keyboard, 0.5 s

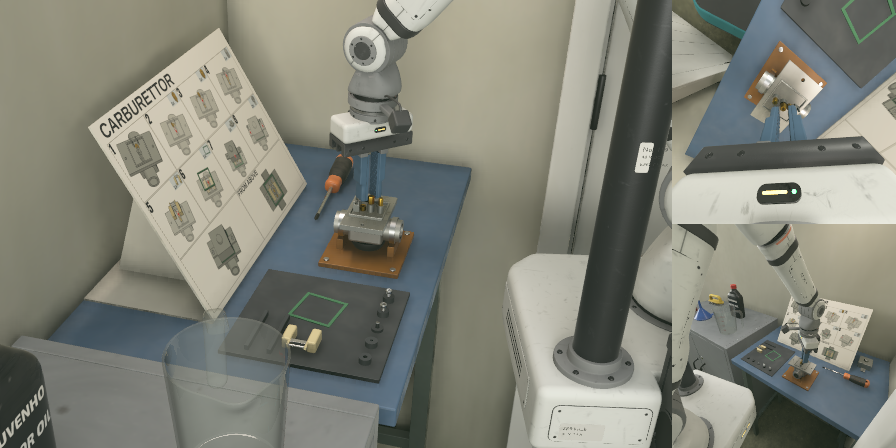R 61 603 1164, 0 100 0, -89 0 -46, 12. Base. Camera 699, 1 49 87, 100 -2 0

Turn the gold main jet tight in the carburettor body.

> a4 s7 q60
